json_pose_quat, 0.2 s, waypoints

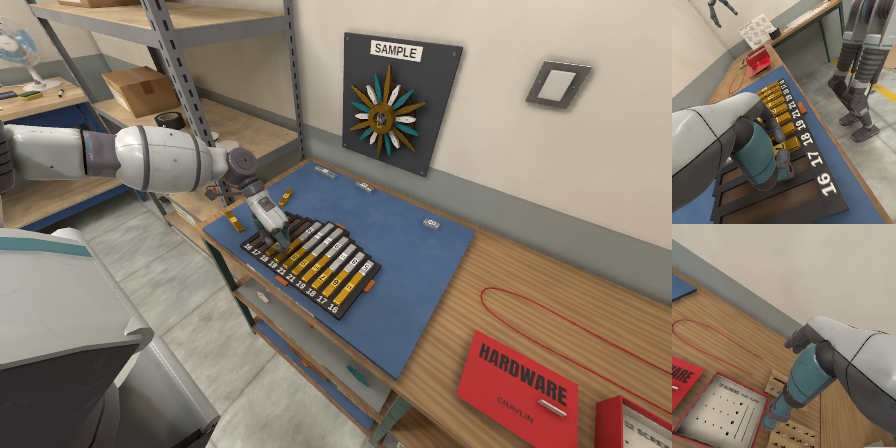R 556 -414 319, 0 0 -100, 100 0 0, 119, tips 21 -14 152, 30 130 154, 6 130 155. L 443 500 36, -7 -10 -99, -6 99 -9, 5, tips 24 -39 133, 27 -74 136, 9 -55 79. Base. Head 39 44. Camera 167 51 619, 56 45 -70, 63 -78 0
{"right": {"position": [0.556, -0.414, 0.319], "rotation": [0.000, 0.707, 0.707, 0.000], "gripper": 0.119, "thumb": [0.021, -0.014, 0.152], "index": [0.030, 0.130, 0.154], "middle": [0.006, 0.130, 0.155]}, "left": {"position": [0.443, 0.500, 0.036], "rotation": [0.037, 0.027, -0.998, 0.048], "gripper": 0.005, "thumb": [0.024, -0.039, 0.133], "index": [0.027, -0.074, 0.136], "middle": [0.009, -0.055, 0.079]}, "base": [0.000, 0.000, 0.000], "head": [0.678, 0.774]}

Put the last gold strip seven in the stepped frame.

{"right": {"position": [0.556, -0.414, 0.320]}, "left": {"position": [0.443, 0.500, 0.038], "gripper": 0.006, "thumb": [0.024, -0.039, 0.134], "index": [0.027, -0.075, 0.136]}}
